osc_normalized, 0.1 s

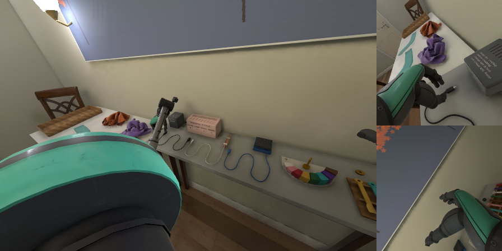R 466 25 1153, 51 85 16, 85 -52 4, 96, tips 15 -12 123, 21 106 124, 4 106 125, -13 107 122, -28 104 102. L 318 739 865, 8 4 -100, 45 -89 0, 21, tips 15 -29 124, 24 -64 125, 6 -65 125, -10 -40 66, -21 -39 60. Base. Head 56 28. Camera 115 75 1301, 43 73 -54, 82 -57 -12

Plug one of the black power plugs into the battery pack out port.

[0.000, 0.000, 0.000, 0.000, 0.000, 0.000, -1.00, 0.000, 0.000, 0.000, 0.000, 0.000, 0.000, 0.000, 0.000, 0.000, 0.000, 0.000, 0.000, 0.000, 0.000, 0.000, 0.000, 0.000, -0.003, -0.007, 0.017, -0.007, 0.57, 0.000, 0.000, 0.000, 0.000, 0.000, 0.000, 0.000, 0.000, 0.000, 0.000, 0.000, 0.000, 0.000, 0.000, 0.000, 0.000, 0.000, 0.000, 0.000, 0.000]
